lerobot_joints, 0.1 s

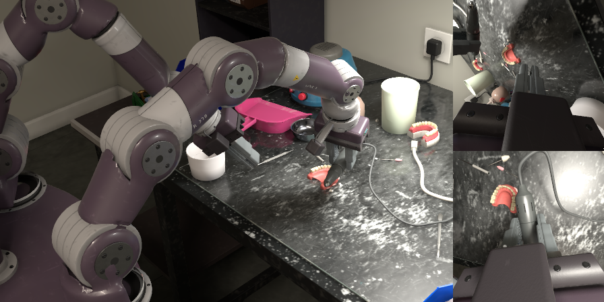R joints 2 39 17 66 17 45 -33, 618 -164 100, 26 20 -94, 36 -93 -10, 26. L joints -28 13 24 109 -15 -5 -95, 479 -42 113, 53 -32 -78, -48 65 -59, 4. Torso joints 594. Camera -198 -897 835, 49 68 -54, 77 -63 -9
{"right_j1.pos": 2.3, "right_j2.pos": 38.5, "right_j3.pos": 16.6, "right_j4.pos": 66.0, "right_j5.pos": 17.4, "right_j6.pos": 45.1, "right_j7.pos": -33.2, "right_grip.pos": 28, "left_j1.pos": -28.3, "left_j2.pos": 13.3, "left_j3.pos": 24.0, "left_j4.pos": 109.3, "left_j5.pos": -15.2, "left_j6.pos": -5.2, "left_j7.pos": -94.7, "left_grip.pos": 4, "t1.pos": 593.6}

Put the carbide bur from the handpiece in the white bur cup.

{"right_j1.pos": 2.3, "right_j2.pos": 38.4, "right_j3.pos": 16.6, "right_j4.pos": 66.1, "right_j5.pos": 17.3, "right_j6.pos": 45.2, "right_j7.pos": -33.2, "right_grip.pos": 0, "left_j1.pos": -27.1, "left_j2.pos": 17.9, "left_j3.pos": 14.1, "left_j4.pos": 114.2, "left_j5.pos": -19.0, "left_j6.pos": -1.8, "left_j7.pos": -90.1, "left_grip.pos": 0, "t1.pos": 593.7}
